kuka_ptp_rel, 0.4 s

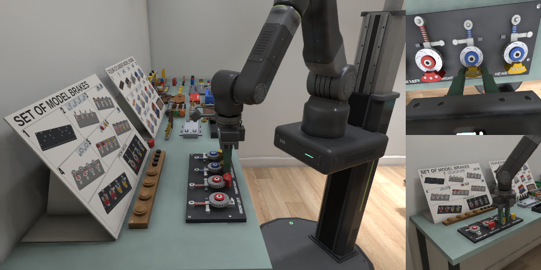R joints -15 42 104 -1 35 40, 476 39 39, 0 -1 -100, -42 -91 1, 32. Torso joints 472. Base. Camera 825 612 405, -40 -83 -38, -90 43 0

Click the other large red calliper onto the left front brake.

PTP_REL {A1 0.05, A2 -0.83, A3 -0.03, A4 0.02, A5 0.84, A6 -0.07}
GRIP(44.5)
